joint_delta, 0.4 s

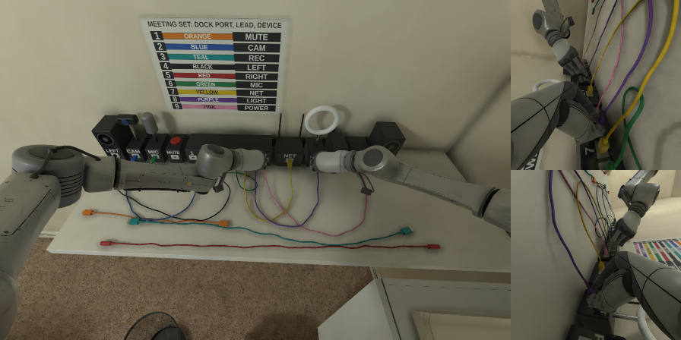R joints 43 58 -64 82 -64 17 73, 703 -225 43, 69 0 -72, 4 100 4, 2, tips 16 38 135, 18 64 137, 7 49 67, -11 47 60. L joints 64 39 -94 87 -10 -14 35, 714 -3 43, 71 -7 -70, 2 100 -8, 2, tips 16 -38 135, 17 -63 136, 7 -49 67, -12 -47 60. Torso joints 885. Base. Head 0 47. Camera 134 -1 633, 68 0 -73, 0 -100 0

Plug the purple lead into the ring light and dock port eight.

R499487512477510514481498t507533485i505466484m500500500r500500500 L500493503477504515497498t505468486i506531485m500500500r500501500 B500500500 E500500
